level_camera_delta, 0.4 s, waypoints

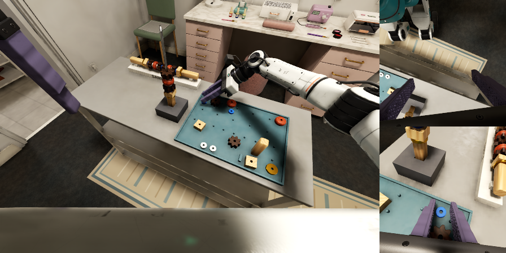R 70 468 494, -66 74 12, 18 0 98, 33. L -269 174 159, 0 100 0, -99 0 -10, 128. Camera 1258, 0 82 57, 100 0 0

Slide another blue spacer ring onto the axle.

R500519500
